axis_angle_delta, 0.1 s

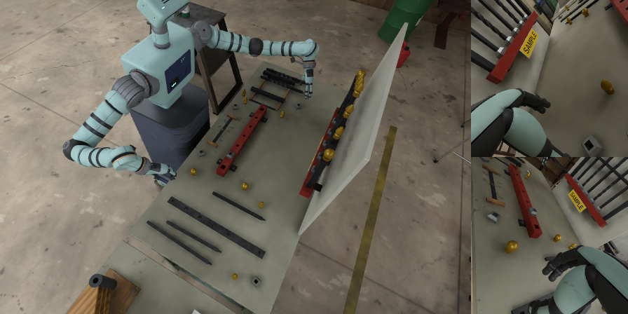R 302 -421 141, 0 0 -100, 82 58 0, 39, tips 12 13 105, 20 65 106, 6 65 105. L 611 362 126, 0 0 -100, -63 77 0, 81, tips 13 10 103, 20 -89 104, 5 -90 105. Base. Camera 743 -710 1015, -23 49 -84, 88 48 4

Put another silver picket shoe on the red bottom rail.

right position: 0.0 0.0 0.0; gripper: 3.9; thumb: 0.0 0.0 0.0; middle: 0.0 0.1 0.0
left position: 0.0 0.0 -1.1; gripper: 7.4; thumb: 0.0 -0.7 0.1; index: 0.0 1.0 0.1; middle: 0.0 0.8 0.0
base: 0.0 0.0 0.0
